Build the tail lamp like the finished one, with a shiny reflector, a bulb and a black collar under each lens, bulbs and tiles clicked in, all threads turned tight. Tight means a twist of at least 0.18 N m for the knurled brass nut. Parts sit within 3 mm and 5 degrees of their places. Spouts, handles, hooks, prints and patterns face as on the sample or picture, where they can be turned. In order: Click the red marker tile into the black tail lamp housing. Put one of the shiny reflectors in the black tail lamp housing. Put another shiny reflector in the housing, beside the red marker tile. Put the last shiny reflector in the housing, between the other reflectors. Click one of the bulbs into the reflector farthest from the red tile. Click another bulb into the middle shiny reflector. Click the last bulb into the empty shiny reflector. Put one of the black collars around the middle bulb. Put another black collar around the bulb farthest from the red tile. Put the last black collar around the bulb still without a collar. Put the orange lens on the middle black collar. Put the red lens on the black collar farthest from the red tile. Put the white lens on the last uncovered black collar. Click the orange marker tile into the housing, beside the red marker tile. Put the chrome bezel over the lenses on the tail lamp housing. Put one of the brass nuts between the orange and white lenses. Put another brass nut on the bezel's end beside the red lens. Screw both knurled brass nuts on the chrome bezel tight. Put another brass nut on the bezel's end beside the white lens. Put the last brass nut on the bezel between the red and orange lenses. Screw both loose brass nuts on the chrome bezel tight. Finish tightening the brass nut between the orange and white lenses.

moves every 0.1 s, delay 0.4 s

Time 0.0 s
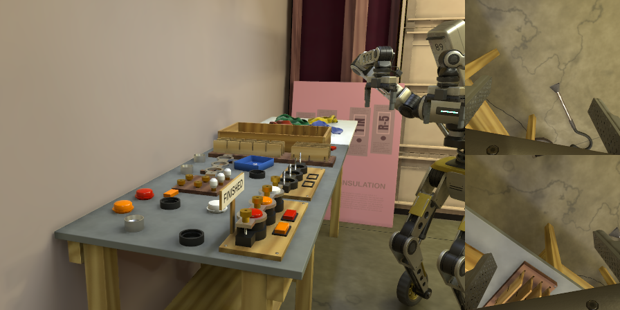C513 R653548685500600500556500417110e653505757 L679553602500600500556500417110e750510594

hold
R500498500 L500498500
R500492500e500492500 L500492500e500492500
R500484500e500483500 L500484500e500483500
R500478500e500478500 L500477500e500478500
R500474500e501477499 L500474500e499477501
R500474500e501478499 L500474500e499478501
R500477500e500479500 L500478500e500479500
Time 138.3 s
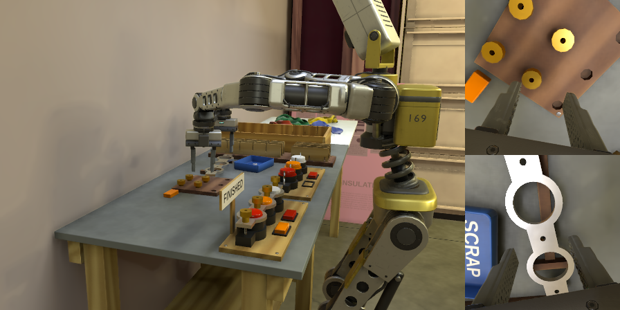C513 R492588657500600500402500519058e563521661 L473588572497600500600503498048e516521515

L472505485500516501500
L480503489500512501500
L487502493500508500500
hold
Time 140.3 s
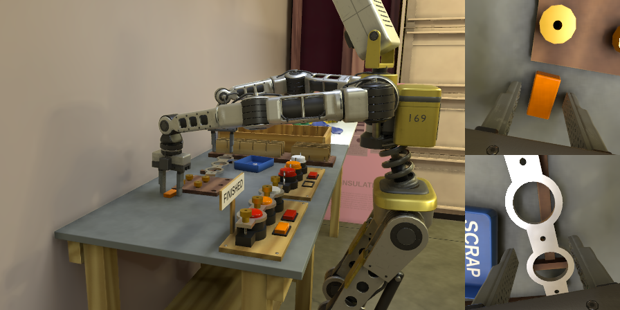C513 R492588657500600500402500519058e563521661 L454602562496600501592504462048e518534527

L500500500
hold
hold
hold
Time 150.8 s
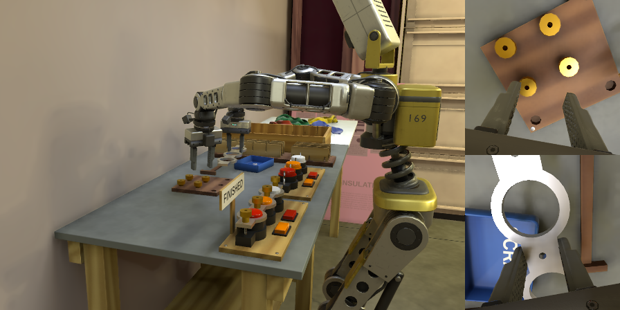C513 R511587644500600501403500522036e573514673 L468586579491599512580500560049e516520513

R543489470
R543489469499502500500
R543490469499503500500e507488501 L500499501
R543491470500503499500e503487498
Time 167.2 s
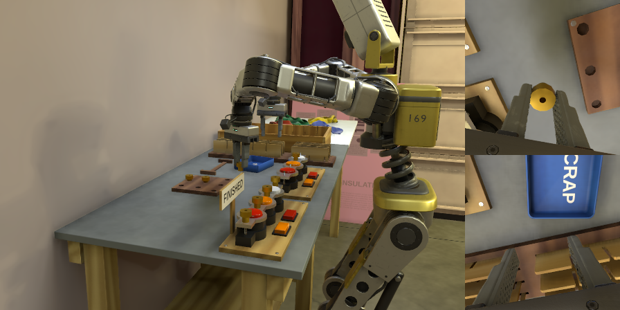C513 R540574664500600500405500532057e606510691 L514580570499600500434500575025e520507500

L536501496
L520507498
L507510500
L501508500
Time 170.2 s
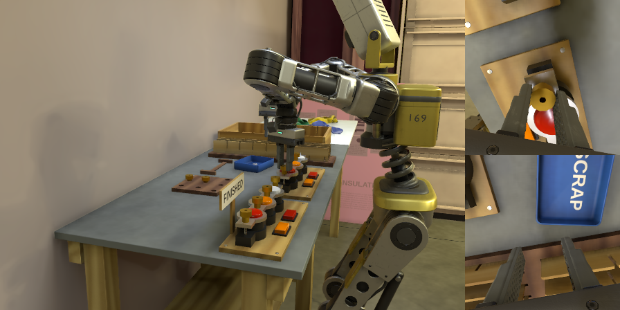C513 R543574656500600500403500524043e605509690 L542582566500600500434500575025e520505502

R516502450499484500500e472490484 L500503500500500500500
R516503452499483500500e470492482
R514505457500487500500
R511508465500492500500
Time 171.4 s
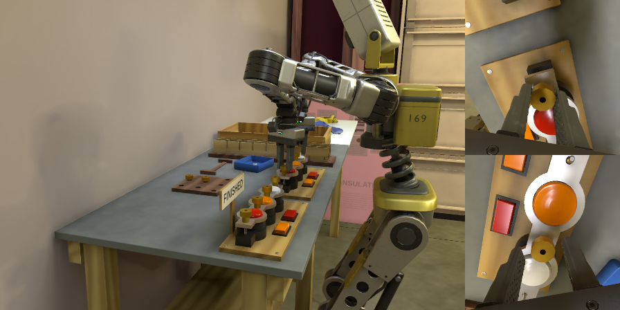C513 R558581611500600500402500480043e580505676 L542582566500600500434500575025e520505502

R499500500500523499479 L500504500500523500500e500499502
R499500500500546499500 L500504500500547500500
R500501500500556500500e500494498 L500504500500557500500
R500501500500557500500 L500504500500557499500
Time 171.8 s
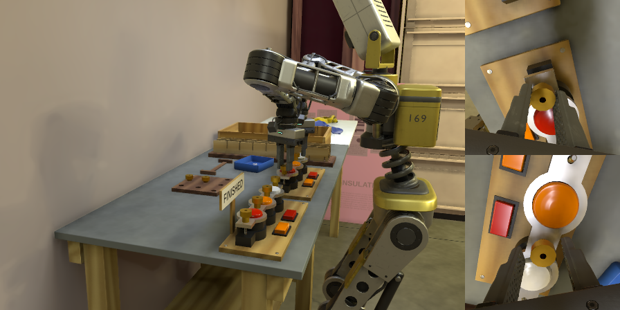C513 R558582611500600500402500480043e580505676 L542582566500600500434500575025e520505502

R500501500500557500500 L499504500500558499500
R501501500500557500500e499497497 L499504500500558500500
R501501500500557500500 L499504500500558500500
R501501500500557499500 L500504501500558500500e499503501
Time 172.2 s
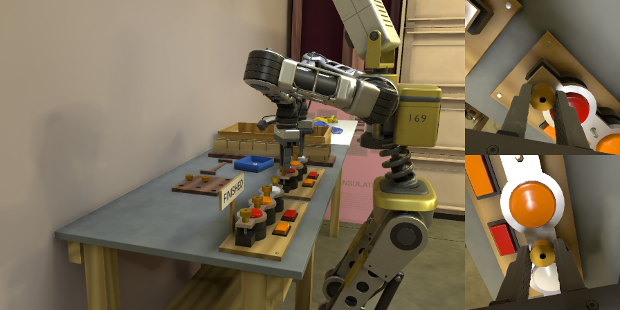C513 R557582611500600500414500552026e580504676 L542582566500600500501500600025e520506501

R501501500500557499500e499495497 L500504501500558500500e499503502
R501501499500558499500 L500504501500558499500e499504501
R501501499500558500500 L500504501500558499500e499505500
R501501499499557500500 L500504501500558499500e499505500
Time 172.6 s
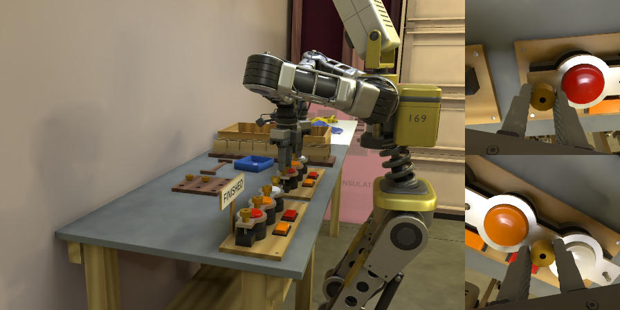C513 R557582612500600500491500600026e580503675 L542582566499600499582501558025e520507501

R501501499499557500500 L500504501500558499500e499504501
R501501498499557500500 L500504500500558499500
R501501498499557500500 L500504500500558499500
R501501498499553500500e499495497 L500504500500554499500
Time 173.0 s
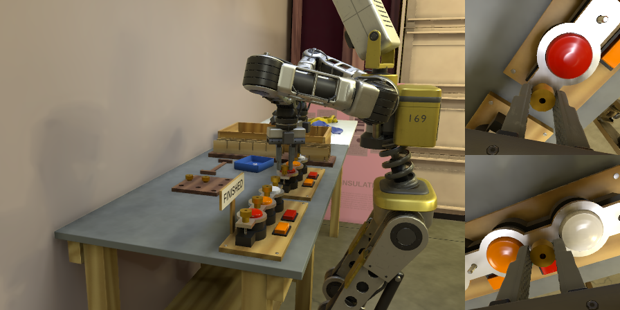C513 R557582612500600501561500580026e580500674 L542583566499600499599500488025e519508501

R500501498499534500500 L500504500500534500500
R500501498 L500504500500513500500
R500501498499502500500
L500504500500501499500
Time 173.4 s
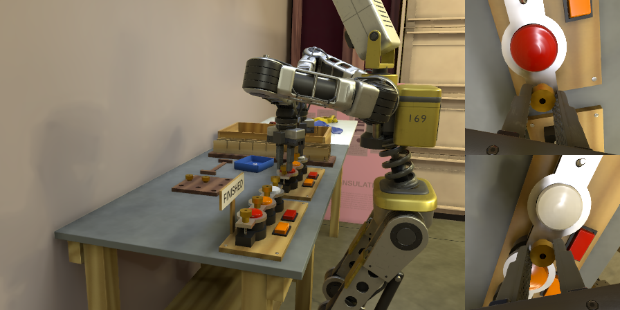C513 R558582612500600501599500510026e580498674 L542583566499600499559500419025e519510501

hold
hold
R500500500500500500500 L500500500500500500500
hold
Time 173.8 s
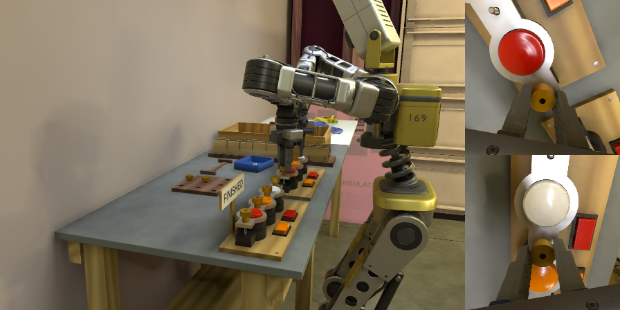C513 R558582612500600501600500498026e580498673 L542583566499600500549500413025e519510501

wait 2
R500501499499476500510 L500502500500480500510
R500501498499452500509 L500503500500460500500
R500501498500443500500 L500503500500452500500
R500500499500443500500e499503500 L500501500500452500500e500497501
R500500500500443500500 L500500500500452500500
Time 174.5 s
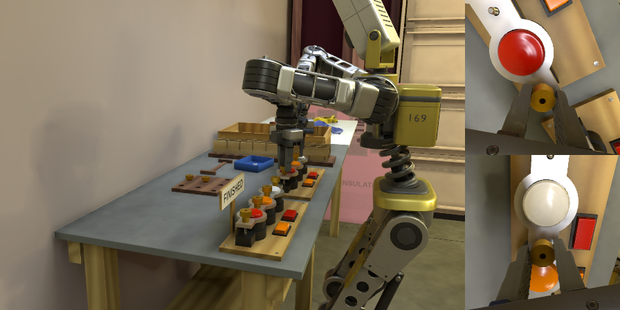C513 R558582612500600501599500511026e580498674 L542583566499600500558500419035e519510501

R500500500500443500500 L500500501500452501500
R500500500500443500500e500504501 L500501500500452500500
R499500500500443500500 L500500500500452500500
R500500500500443500500 L500500500500452501500e500495500
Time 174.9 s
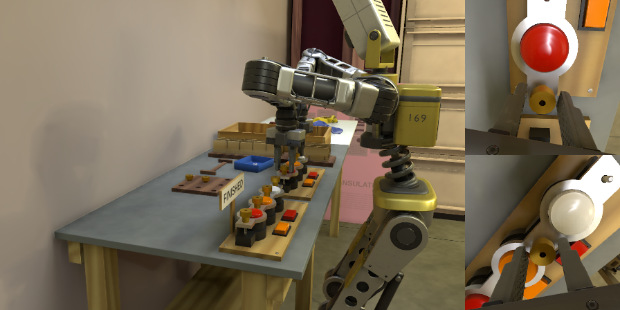C513 R558583611500600500567500574035e580501674 L542584566500600499594500467035e519509501

R500501500500443500500 L501500500500452501500
R500501501500443500500e500502501 L501500500500452500500
R500500500500443500500 L500500500501451500500
R500499500500443500500 L499500500500451501500e500496499
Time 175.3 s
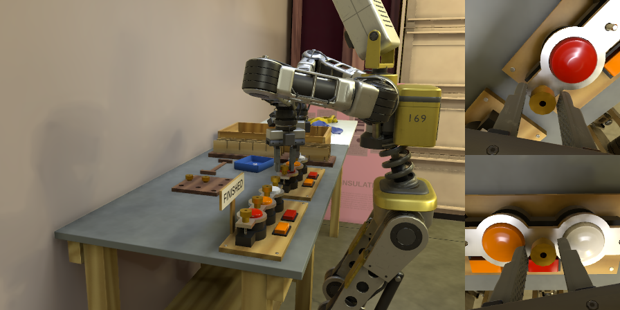C513 R558583611500600500490500599035e580502675 L542584566500600499593500536035e519509501

R500500500500443500500 L500500500500452500500
R500501500500443500500 L500500500500452500500
R500500500500443500500e501502501 L500500500500452500500e501496501
R500500500500442500500 L500500500500452500500
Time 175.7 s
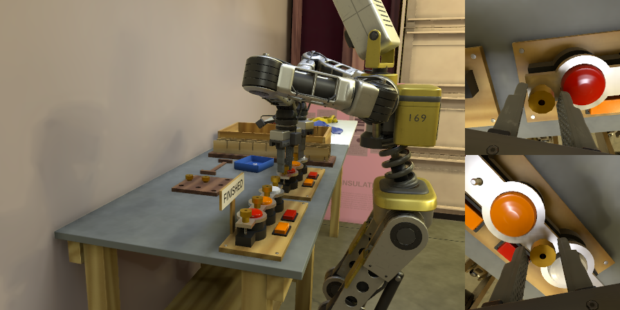C513 R558583611500600501413500550035e580504676 L542584566500600499539501592035e519508501

R500500500500442500500 L500500500500452501500
R500500500500443500500e500502501 L500500500500451501500
R500500500500451500487 L500500500500459500487
R500500500500489500500 L500500500500495500500
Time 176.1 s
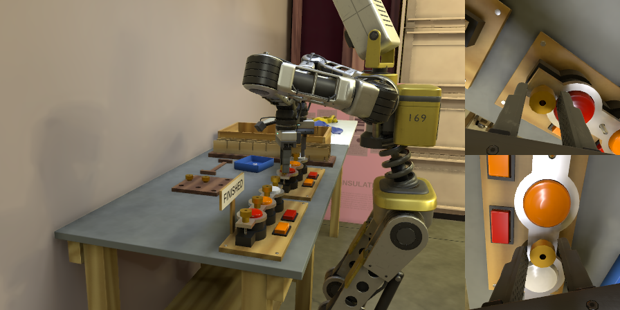C513 R557583611500600500402500479035e580505676 L542584566500600500478500598035e520506502

R500501499500531500500 L500501500500533500500
R500501499500553500500e499496498 L500501500500553500500e500502499
R500501500499557500500 L500501500500557499500
R500501500499558500500 L500501500500558499500
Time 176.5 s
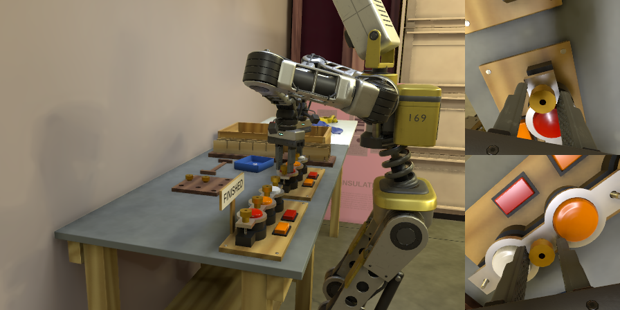C513 R558583612500600500437500423026e580506677 L542583566500600499431500572026e520506502

R500501500500558500500e499496498 L500501500500557500500e499502500
R500501500500557500500 L500501500500557500500
R500501500500557500500 L500501500500557500500
R500501500500557500500e500496498 L500501500500557500500
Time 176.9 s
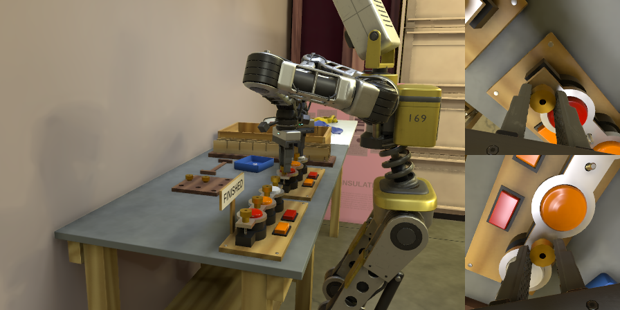C513 R558583612500600500400500492026e580505676 L542584566500600500503500600026e520508501

R500501499500557500500 L500501501499558500500
R500501499500557500500 L500501501499558500500e499501502
R500501499499557500500 L500500501500557500500
R500501499499557500500e500496498 L500500501500557499500
